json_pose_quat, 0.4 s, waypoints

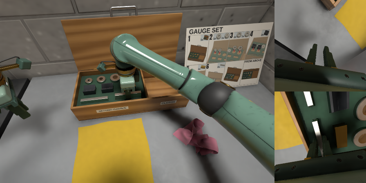R 499 39 97, -1 0 -100, 99 14 -1, 13. L 368 352 170, -1 -1 -100, -78 -63 2, 20. Base. Head 0 50. Camera 155 0 520, 64 0 -77, 0 -100 0
{"right": {"position": [0.499, 0.039, 0.097], "rotation": [0.004, -0.655, -0.756, 0.001], "gripper": 0.013}, "left": {"position": [0.368, 0.352, 0.170], "rotation": [0.007, 0.902, -0.431, -0.005], "gripper": 0.020}, "base": [0.000, 0.000, 0.000], "head": [-0.002, 0.872]}

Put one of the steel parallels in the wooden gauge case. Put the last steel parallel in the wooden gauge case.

{"right": {"position": [0.499, 0.039, 0.090], "gripper": 0.000}, "left": {"position": [0.368, 0.351, 0.170]}}
